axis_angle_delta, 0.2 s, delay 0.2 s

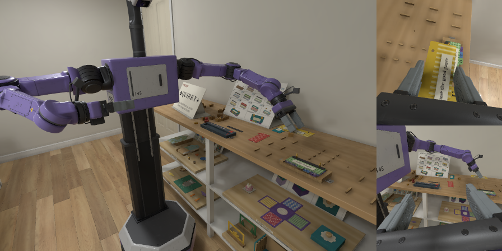R 371 -202 327, -18 98 -7, 95 19 23, 94. L 621 456 158, 69 2 -72, 3 -100 0, 55. Base. Camera 1079 -391 505, -79 50 -35, 55 83 -5

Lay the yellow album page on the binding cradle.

right position: 0.0 0.0 0.0; rotation: 0.85 0.21 0.47 0.1
left position: 6.3 -4.7 -5.9; rotation: 0.44 -0.55 0.71 0.7; gripper: 4.5
base: 0.0 0.0 0.0
